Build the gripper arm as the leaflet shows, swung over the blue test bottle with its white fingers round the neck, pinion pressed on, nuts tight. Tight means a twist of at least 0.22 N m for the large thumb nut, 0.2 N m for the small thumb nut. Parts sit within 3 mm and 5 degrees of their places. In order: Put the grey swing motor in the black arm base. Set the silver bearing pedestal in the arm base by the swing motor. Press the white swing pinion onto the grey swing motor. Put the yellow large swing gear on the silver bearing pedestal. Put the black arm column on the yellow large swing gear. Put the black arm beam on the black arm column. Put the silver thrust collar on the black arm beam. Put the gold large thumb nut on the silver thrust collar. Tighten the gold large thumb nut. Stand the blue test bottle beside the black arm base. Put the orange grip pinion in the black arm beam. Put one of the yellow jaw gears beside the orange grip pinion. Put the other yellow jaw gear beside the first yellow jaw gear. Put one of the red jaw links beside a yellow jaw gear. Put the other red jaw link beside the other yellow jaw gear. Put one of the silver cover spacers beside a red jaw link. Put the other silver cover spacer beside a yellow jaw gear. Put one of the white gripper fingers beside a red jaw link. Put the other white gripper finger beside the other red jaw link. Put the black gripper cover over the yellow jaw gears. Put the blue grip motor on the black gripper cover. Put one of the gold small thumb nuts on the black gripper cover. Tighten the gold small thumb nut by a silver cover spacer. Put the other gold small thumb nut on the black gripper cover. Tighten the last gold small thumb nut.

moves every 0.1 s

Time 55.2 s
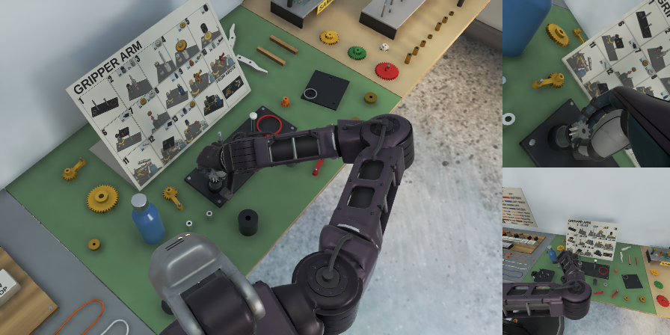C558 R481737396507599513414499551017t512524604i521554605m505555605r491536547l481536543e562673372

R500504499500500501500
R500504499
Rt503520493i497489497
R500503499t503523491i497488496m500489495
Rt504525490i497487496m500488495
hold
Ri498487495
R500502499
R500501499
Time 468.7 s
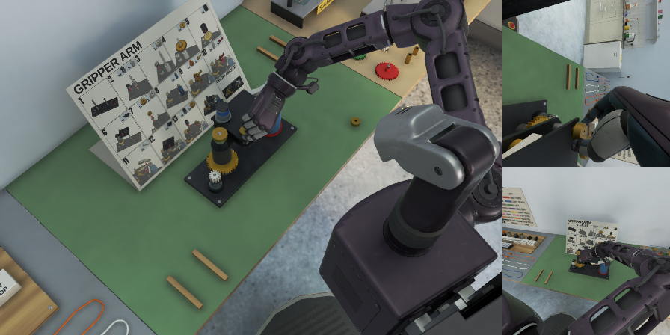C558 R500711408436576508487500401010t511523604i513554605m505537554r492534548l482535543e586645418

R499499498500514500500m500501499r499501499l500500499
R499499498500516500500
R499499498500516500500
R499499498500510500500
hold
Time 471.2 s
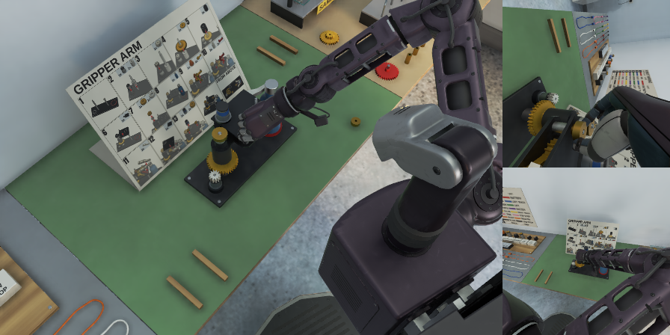C558 R500711409451576543434500425009t510524604i513554605m505538553r491536547l482535542e588636415

hold
R502499497
hold
R502499497500502499500
R501499496500507499500
R501500496500512500500
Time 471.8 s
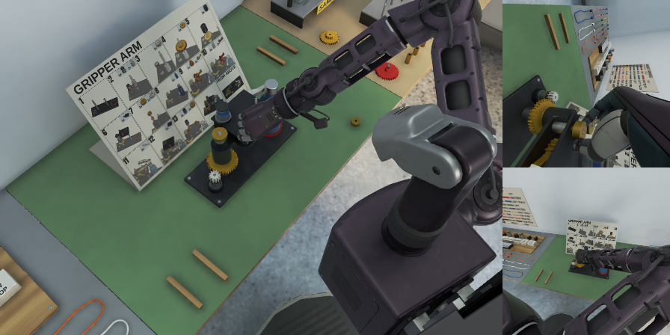C558 R500711409454576545430500429009t510524604i513554605m505538553r491536547l482535542e587635414

R501500496500510500500t512537480i507468483
hold
hold
hold
R500500497500504499500
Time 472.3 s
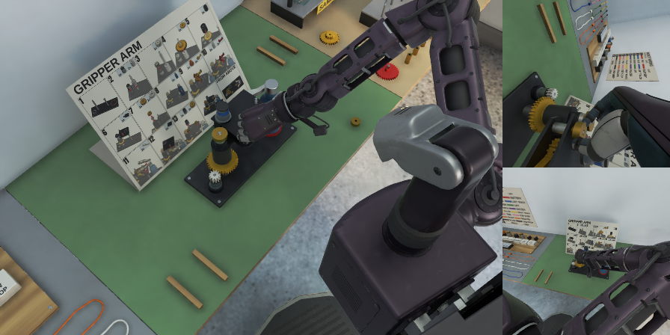C558 R500711408458576549424500435010t512524604i513554605m505538553r491536547l482535542e585634413

R500500497500507500500
R500500497500506500500
hold
hold
R500500498500504500500
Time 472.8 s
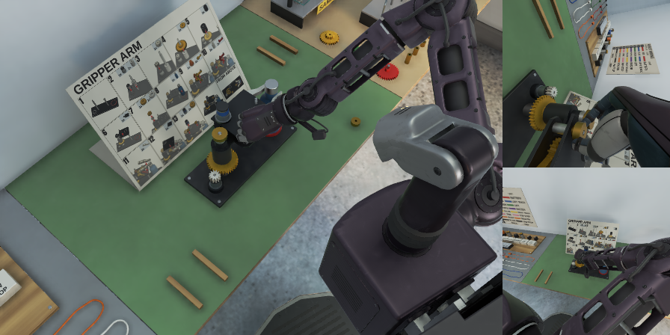C558 R500711408461576552420500440010t512523604i513554605m505538553r491536547l482535542e584633413

R500500498500508500500
hold
hold
hold
R500499498500504500500
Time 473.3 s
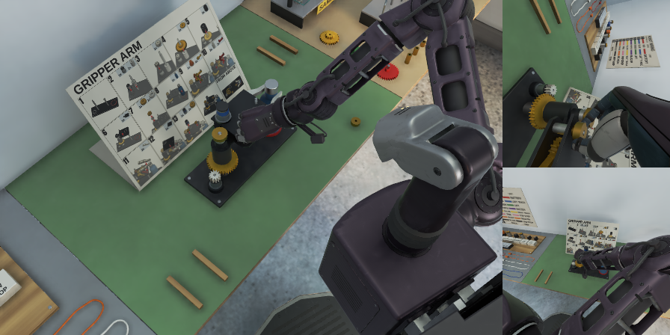C558 R500711408464576554416499445010t512524604i513554605m505538553r491536547l482535542e582633413

R500500498500507500500
hold
hold
hold
R500499498500504500500
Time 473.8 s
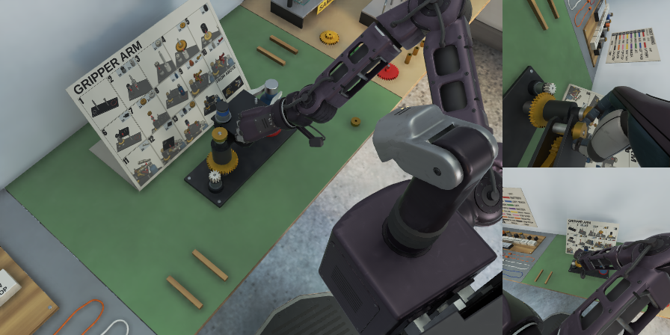C558 R500711408467576556413499450010t511524604i513554605m505538553r491536547l482535542e581632412

R500499498500506499500
R500500498500505499500
hold
hold
Rt510529488i505475489
Rt503511498i501491498
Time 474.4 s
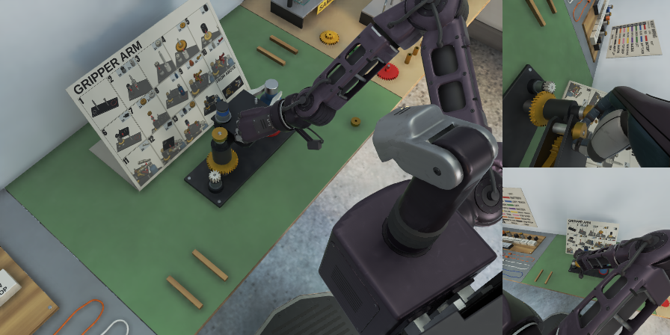C558 R500711408471577557411500455010t511523604i513554605m505538553r491536547l482535542e579632412

Rt500499500i500501500
Rt500497500i500503500
Rt501496499i500505500
Rt502493499i500507500m500499504r500499503l500499503
Rt501496500i500506500m500498506
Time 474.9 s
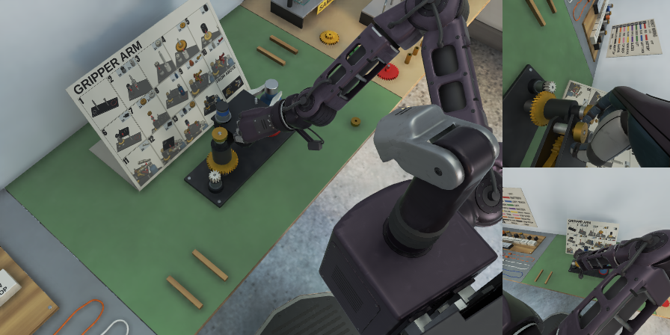C558 R500711408471577557411500455019t512517604i513562605m505537555r491535548l481534544e579632412

Ri500501500m500498506r500498506l501498505
Rt500501500m500500505r500499503l500499502
Rm500500504
Rt501501500r500500502l500500501
hold
hold
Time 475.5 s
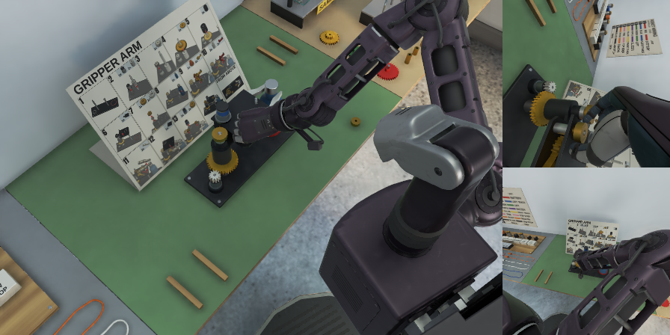C558 R500711408471577558410500455019t513517604i513561605m505536562r492534553l482533548e579632412

R500499499500489500500r500500502l501500501
R501499500500478500500l501500501
R502500501500473501500l500500501
R502500501500473501500l500500502
R501500501500472500500
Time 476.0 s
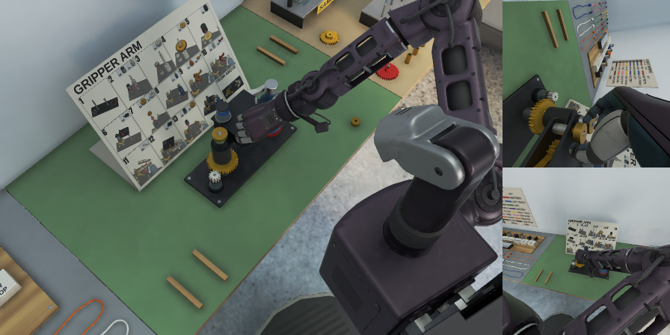C558 R500711408452576544432499427019t513517604i513561605m505536562r492534555l482533549e587636414

R501500501500472499500
R501500501500473500500
R501499502500473500500
R501500502500473500500
R500500501500475500500
